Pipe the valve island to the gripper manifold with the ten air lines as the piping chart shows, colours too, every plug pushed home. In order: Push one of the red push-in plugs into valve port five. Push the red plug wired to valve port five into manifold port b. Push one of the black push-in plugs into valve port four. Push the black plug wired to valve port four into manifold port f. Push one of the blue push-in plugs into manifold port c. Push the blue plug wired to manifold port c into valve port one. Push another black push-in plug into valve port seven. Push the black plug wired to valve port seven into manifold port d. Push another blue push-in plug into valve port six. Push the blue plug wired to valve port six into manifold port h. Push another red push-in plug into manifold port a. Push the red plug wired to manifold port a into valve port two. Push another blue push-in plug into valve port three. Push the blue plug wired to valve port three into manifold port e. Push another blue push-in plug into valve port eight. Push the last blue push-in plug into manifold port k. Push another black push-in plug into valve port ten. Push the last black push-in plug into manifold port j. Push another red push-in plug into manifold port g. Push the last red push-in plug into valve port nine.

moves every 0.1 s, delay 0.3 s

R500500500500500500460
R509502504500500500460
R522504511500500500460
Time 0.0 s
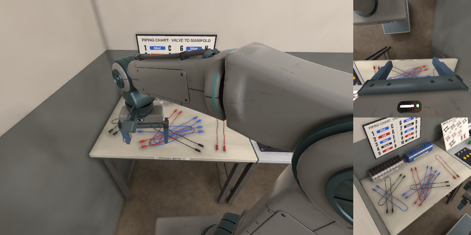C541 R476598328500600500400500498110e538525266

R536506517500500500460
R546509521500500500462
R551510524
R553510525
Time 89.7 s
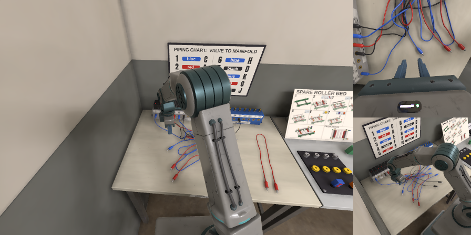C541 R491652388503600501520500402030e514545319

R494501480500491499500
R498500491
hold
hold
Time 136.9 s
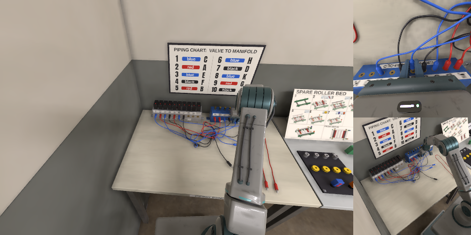C541 R596671428502596529400499508012e559570343

R502501511
hold
R501501503
R501501499
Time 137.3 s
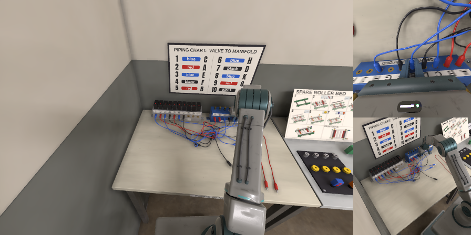C541 R597671431502596528400500508012e559572345

hold
R500501499
R500501499
hold
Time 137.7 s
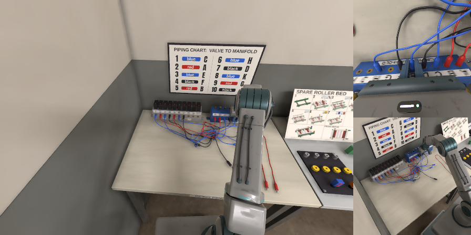C541 R596671430503596529400500508012e559572344

hold
hold
R500501499500500500510
R500501499500500500509
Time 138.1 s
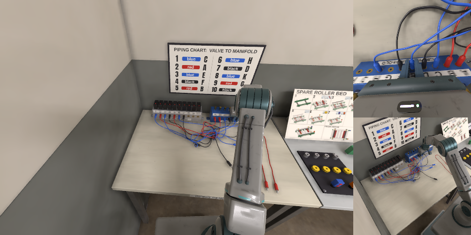C541 R596671430503596530400500509012e559571344

hold
hold
R500497499
R500485496
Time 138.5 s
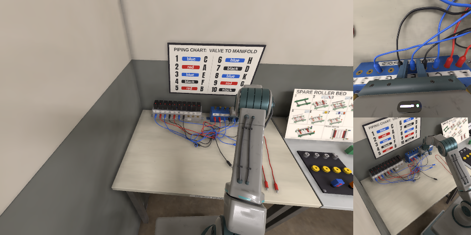C541 R596671430503595530400500509021e559571344

R501473492499503500509
R502471486499515500500
R504478481498527501500
R503486479498533501500
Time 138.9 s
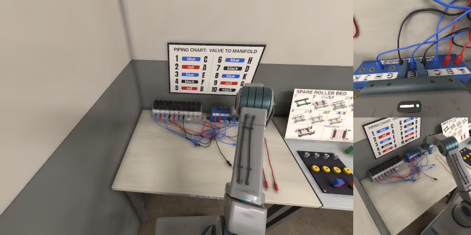C541 R596667429503596529400500509024e559569343

R504492479498534501500e470493500
R504496479498534501500e472498502
R504498479498534501500
R504500479499534501500
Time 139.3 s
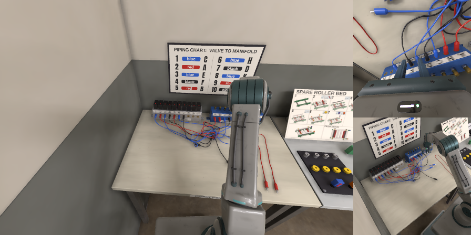C541 R598658420513596524412500548030e550562340

R503500480499533501500
R502501479498533501500
R502502479499533501500
R502502478499534502500
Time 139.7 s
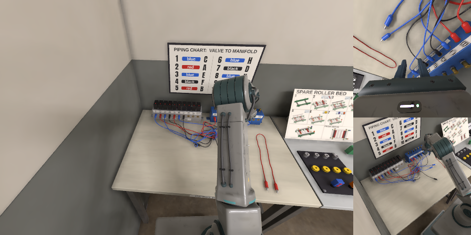C541 R600657411521597514447499585030e540561340

R502501477499534502500
R502502476500533501500
R501504475500532501500
R502504475500525502500
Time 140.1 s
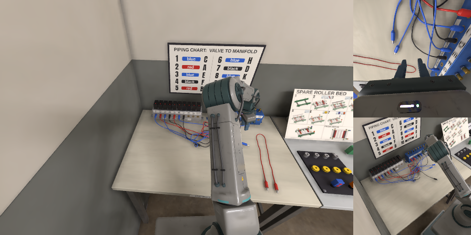C541 R601658402522598501495500600030e534563342

R502504477500516501500
R501502486500508500500
R500500495
hold
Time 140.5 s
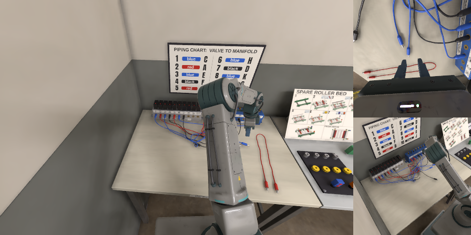C541 R601659391519598493536500593030e530564342

hold
hold
hold
R500516501500501500500e499511507
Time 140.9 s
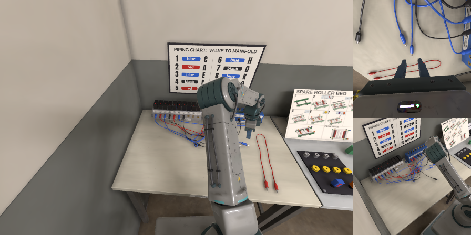C541 R601660389518598492540500592030e530564342

R500532501500502500500e500518513
R500538500500502500500e503519513
R500534500
R499527499500501500500
R499519500
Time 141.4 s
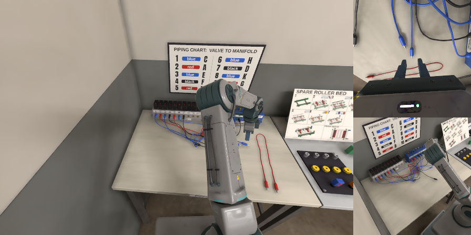C541 R602666389518598491542500591030e530568345

R501511500
R500505500
hold
hold
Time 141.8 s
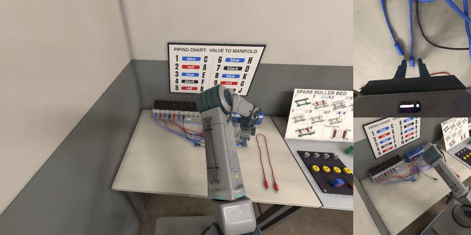C541 R601678389518598491543500590030e531574348

R500501500500500500470
hold
hold
hold
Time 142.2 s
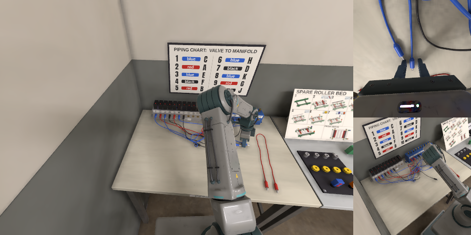C541 R602679389518598491543500590027e532574349

hold
hold
R497485502500497500500
R493468504500491500500
R484459507500478500500
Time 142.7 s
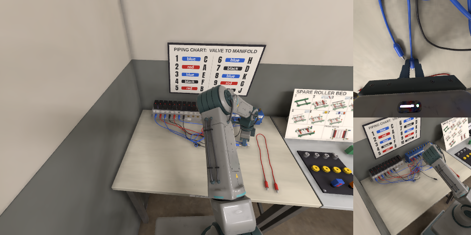C541 R602679389518598491543500590012e532574349

R476461511500466500500
R471468515500460500500
R469475516499458500500
R468482517499458500500
